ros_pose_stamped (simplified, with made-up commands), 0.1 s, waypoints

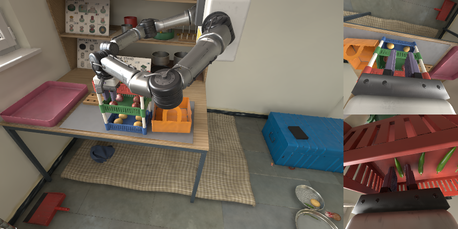R 574 135 327, 2 26 -96, -99 10 0, 22. L 514 345 363, 0 0 -100, 99 -11 0, 24. Base. Camera 230 1005 813, -1 -77 -63, -100 -2 4
right_pose: {position: {x: 0.5739, y: 0.1346, z: 0.3272}, orientation: {x: -0.664, y: 0.736, z: 0.091, w: 0.097}}
right_gripper: {position: 0.0224}
left_pose: {position: {x: 0.5143, y: 0.3448, z: 0.3628}, orientation: {x: -0.745, y: -0.667, z: 0.000, w: 0.000}}
left_gripper: {position: 0.0240}
base: {forward: 0.0000, left: 0.0000, turn_left: 0.000}

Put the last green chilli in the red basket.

right_pose: {position: {x: 0.5735, y: 0.1333, z: 0.3318}, orientation: {x: -0.658, y: 0.741, z: 0.088, w: 0.097}}
left_pose: {position: {x: 0.5144, y: 0.3441, z: 0.3630}, orientation: {x: -0.747, y: -0.665, z: -0.001, w: 0.000}}
base: {forward: 0.0002, left: -0.0001, turn_left: 0.000}
